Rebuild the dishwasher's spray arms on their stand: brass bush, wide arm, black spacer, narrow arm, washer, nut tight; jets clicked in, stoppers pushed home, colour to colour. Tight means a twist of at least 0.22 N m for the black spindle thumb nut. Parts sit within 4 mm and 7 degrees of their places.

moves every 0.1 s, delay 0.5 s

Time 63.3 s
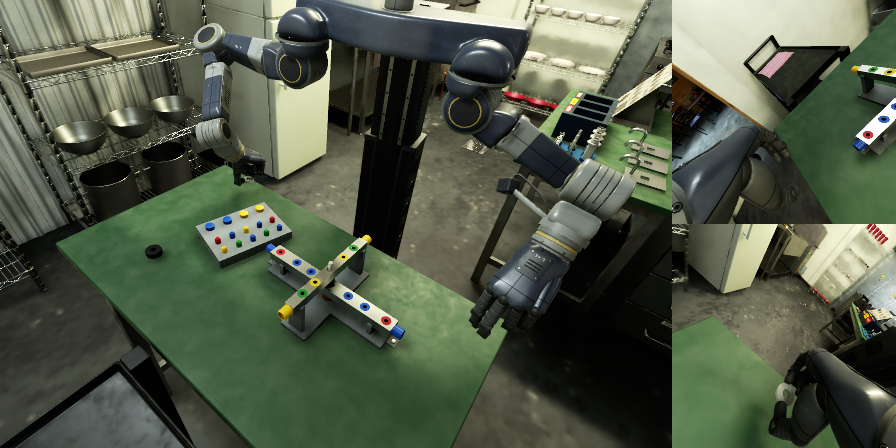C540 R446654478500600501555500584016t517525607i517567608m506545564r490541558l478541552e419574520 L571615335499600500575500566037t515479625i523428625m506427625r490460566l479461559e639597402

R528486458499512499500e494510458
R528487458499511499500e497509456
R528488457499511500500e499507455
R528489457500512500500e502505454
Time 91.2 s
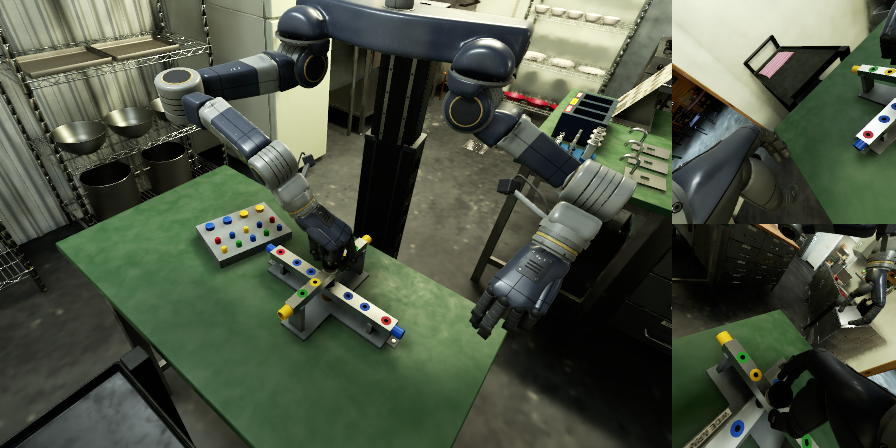C540 R507634382500600500599500485042t514518624i524575626m506576626r490540565l479539558e428577435 L571615335499600500575500566037t515479625i523428625m506427625r490460566l479461559e639597403

R499500502500454501500
R499499501500459501500
R499499501500468500500e529494488
R499499502500478500500
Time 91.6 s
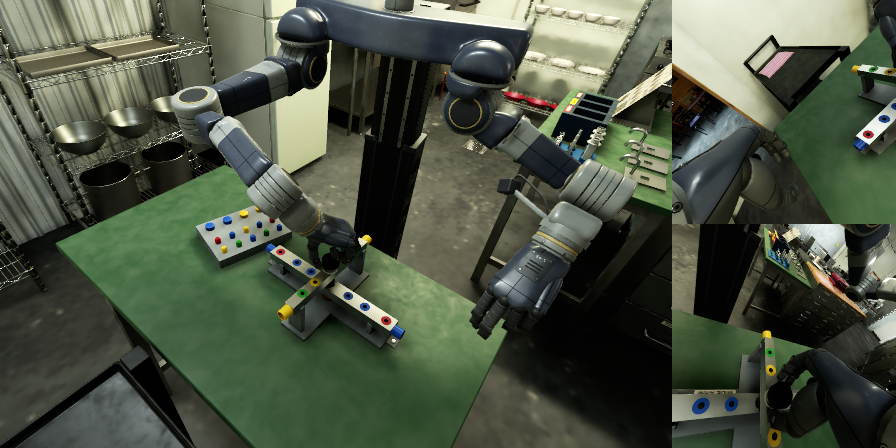C540 R508634381501600500583499556042t514518624i524575626m506576626r490540566l478539559e443578422 L572615335499600500575500566037t515479625i523428625m506427625r490460566l479461559e639597403

R499500502499488501500
R499500502499495501500
hold
hold
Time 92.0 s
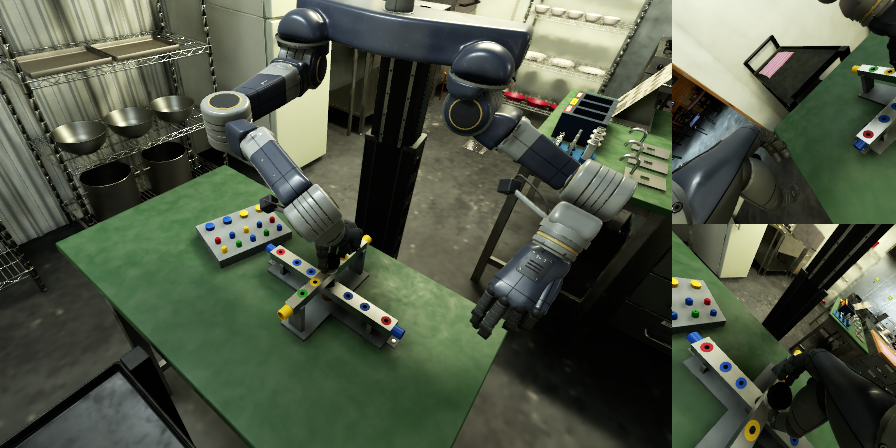C540 R508634382501600500530499595042t515518624i524575626m506576626r490540566l478539559e459575414 L572615335499600500575500566037t515479625i523428625m506427625r490460566l479461559e639597403

R500500501500502500500t500504500i500495500m500495500
R500500501500503500500t500505500i500494500
R500499502500504500500i500494500m500494500
R499499502500507500500t500499500i500493500m500494500
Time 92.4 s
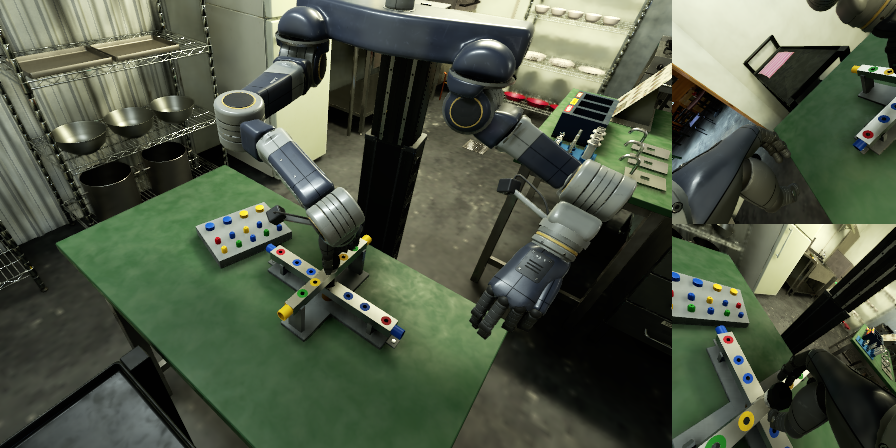C540 R508634382500600500514500599042t515518624i524575626m506576626r490540566l478539559e461574413 L571615335499600500575500566037t515479625i523428625m506427625r490460566l479461559e639597403

R499500502500514500500i500499500m500494500e490502504
R499500501499522500500t501506499i499497499m500498499
R499500500499534500500t502516497i499494498m500495497r500500498l501500498e472506513
R499500501500543500500t503524494i498489497m500491496r500500497e464506518
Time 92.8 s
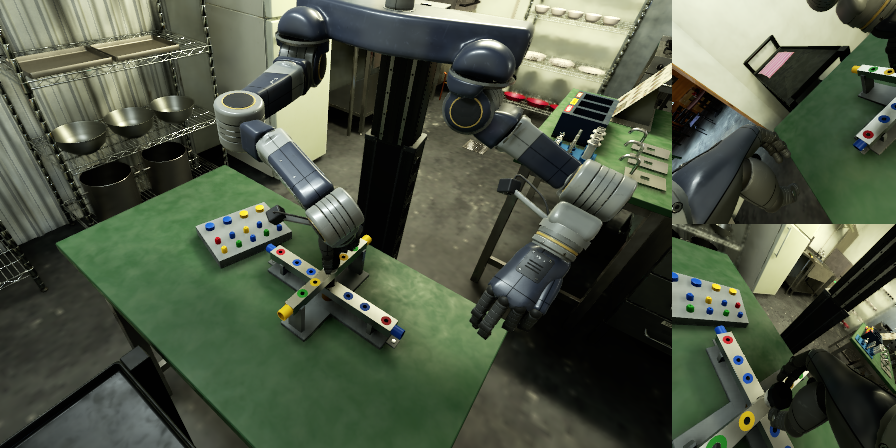C540 R508634382500600500517500599035t515521624i524571626m506571626r490540566l478539559e460575413 L572615335499600500575500566037t515479625i523428625m506427625r490460566l479461559e639597403

R499499501500546499500t503524494i498488497m500489496r500500497l501500497
R499499501499547499500i498487497m499488496r500500497e460505527
R499499502499547500500r500500497l501500498
R499499502500547500500r500500497l501501498e466498530
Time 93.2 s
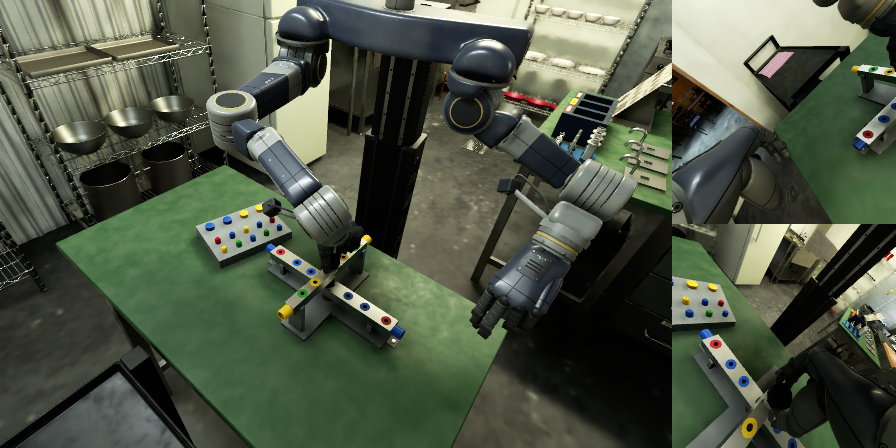C540 R508634382500600500543500590033t515521624i524569626m506569626r490540566l478539559e452576416 L572615335499600500575501566037t515479625i523428625m506427625r490460566l479461559e639597403

R499499501500547500500r500500497l500500498
R499499501500546500500i498487496l500500498
R499499501499542499500r500501497l500500498e482475518
R499499501499537499500e490463509
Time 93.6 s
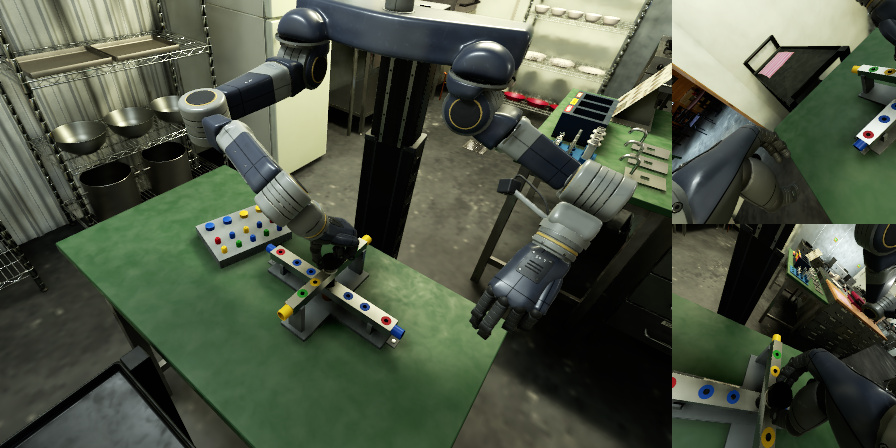C540 R508634382500600500591501541031t514523624i524569626m506569625r490540562l479539556e435579428 L571615335499600500575500566037t515479625i523428625m506427625r490460566l479461559e639597403

R499499502499533500500
R499499502500530500500r500501499l500501499
R499499502500529500500e503489498
R499499503500528501500e501516498
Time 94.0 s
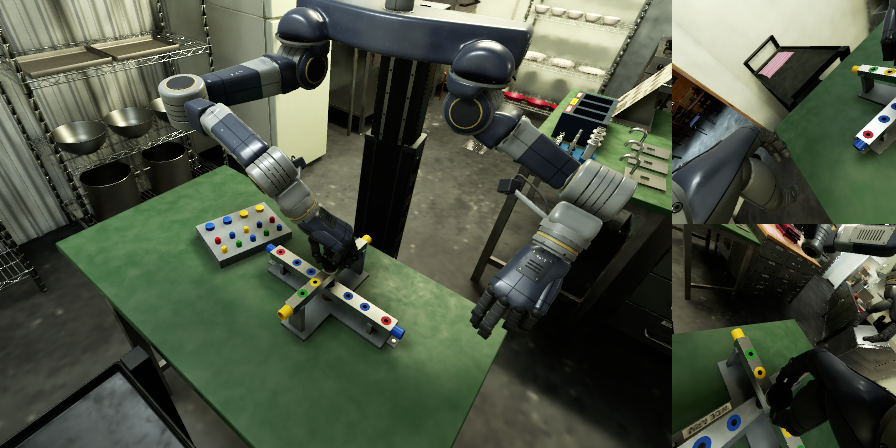C540 R508634382499600501596501473031t514523624i524569626m505569625r490540559l479540553e425572438 L572615335499600500575500566037t515479625i523428625m506427625r490460566l479461559e639597403

R499499503500528501500r499501499l500501499e500528497
R499499502499527500500
R499499502499518500500
R499499502
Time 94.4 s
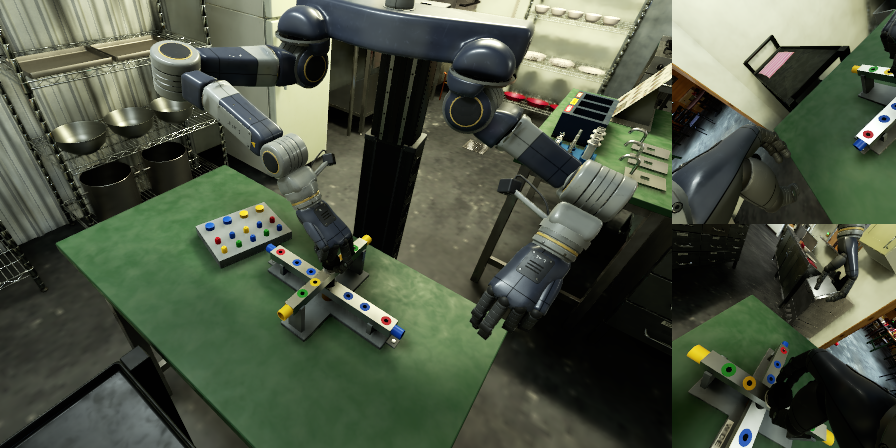C540 R508634382500600501572500431031t515523624i524569626m505569626r490541557l479540552e425560438 L572615335499600500575500566037t515479625i523428625m506427625r490460566l479461559e639597403

hold
hold
R499499502500499501500t502512497i499492498m500493497
R499499502500497501500t500501500i500499500m500499500
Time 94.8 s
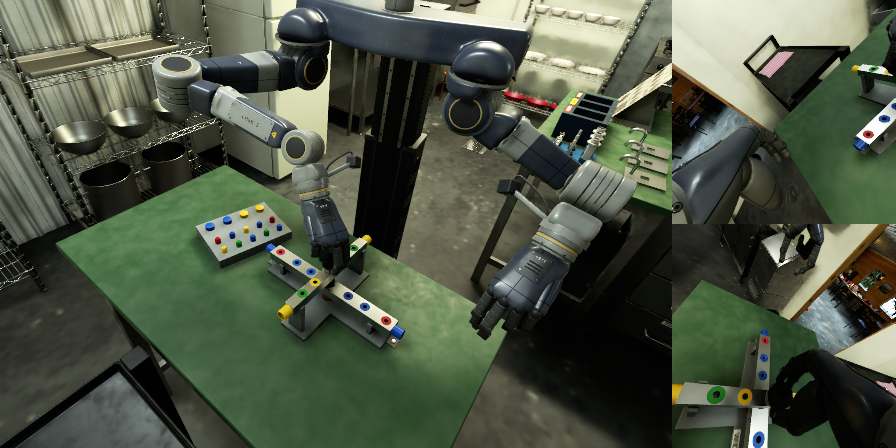C540 R508634382500600500542500409031t515524624i524569626m505569626r490542556l478541551e425569437 L571615335499600500575500566037t515479625i523428625m506427625r490460566l479461559e639597403

R499499502500495500500t500499500i500501500m500501500
R499499502500492500500t500498500i500502500m500503500
R499500502500482500500t499497500i500503500m500503500
R500500502500471500500t500496500i500504500m500505500r500499502l500499501e496487506 Le499500499
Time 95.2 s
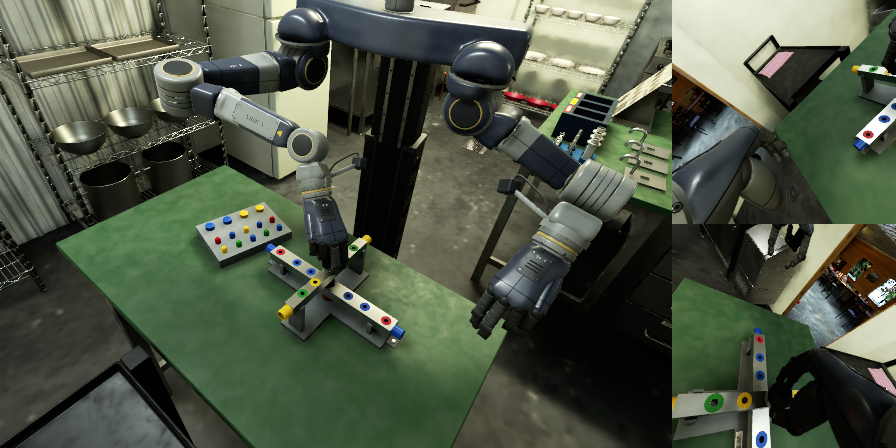C540 R508634381500600500537500407031t515523624i524569626m505569626r490542556l478542551e426569437 L572615335499600500575500566037t515479625i523428625m506427625r490460566l479461559e639597403

R499500501500468500500t500497500r500500504l500499504e498486503 Le499500499
R499499500499469500500t500499500m501502499r500499503l500499503
R500499501499469500500i499500499r500499506l501499505e499515500
R500499502500466500500m501499500l501500503e503522496
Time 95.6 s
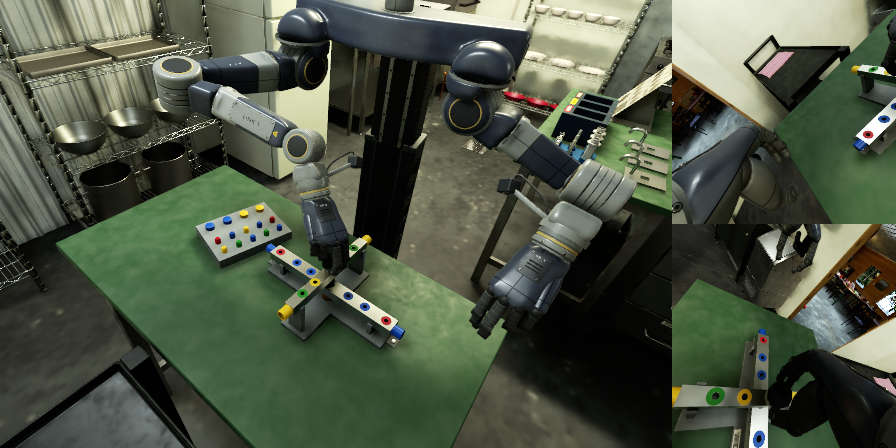C540 R508634382500600501552501415037t515521624i524573626m505573626r490542556l478542551e424568439 L571615335499600500575500566037t515479625i523428625m506427625r490460566l479461559e639597403

R500499502500463500500r500500504l500500503
R500500502500460499500r500500502l500500502e514522485
R500500502500456500500r500500502
R500499501499452500500
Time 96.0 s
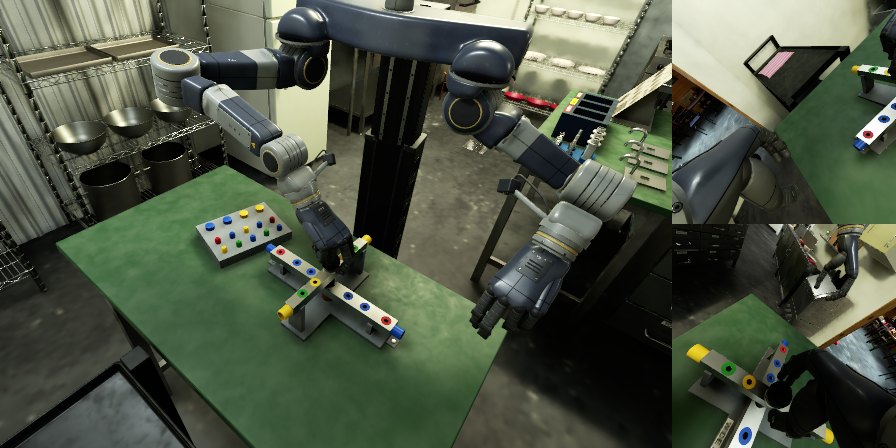C540 R508634381499600500582500443043t515518624i524576626m506576625r490541560l478540554e424565439 L572615335499600500575500566037t515479625i523428625m506427625r490460566l479461559e638597403

R500500501500451500500l501500501e536502468
R500500502500451500500
R500499502499450500500l501499501e543493470
R499500502500452501500
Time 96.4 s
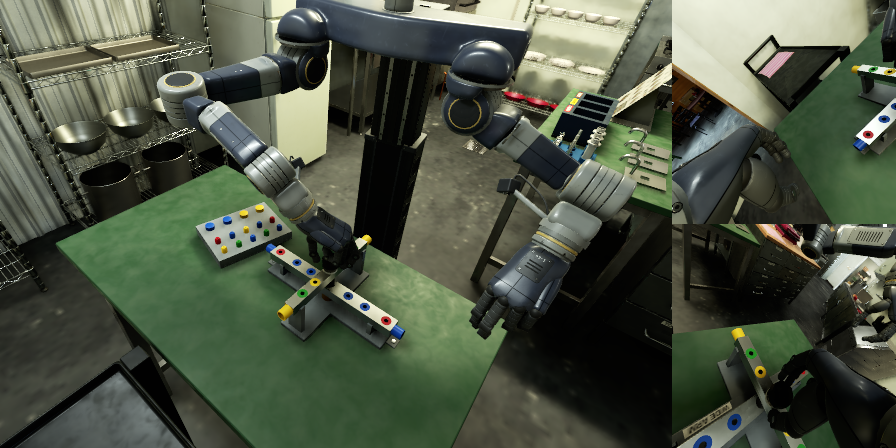C540 R507634382500600500600500507042t515518624i523575625m506575626r490540565l478540558e430577433 L571615335499600500575500566037t515479625i523428625m506427625r490460566l479461559e639598403

R499499501500457501500
R499499501499465500500e531494486
R499500502499475501500
R499500502500485501500
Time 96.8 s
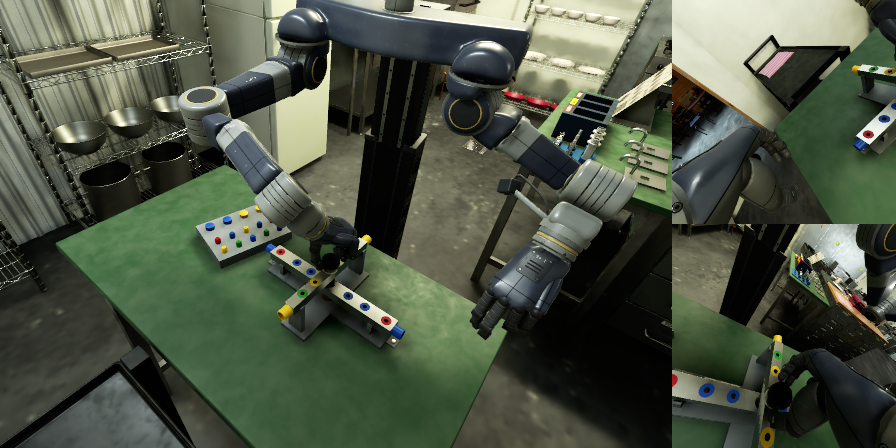C540 R508634382501600500575499567042t515518624i523575625m506575626r490540566l479540559e442577423 L572615335499600500575500566037t515479625i523428625m506427625r490460566l479461559e639597403

R499500501500493500500
hold
hold
R499500502500502500500t500502500i500499501m500498500
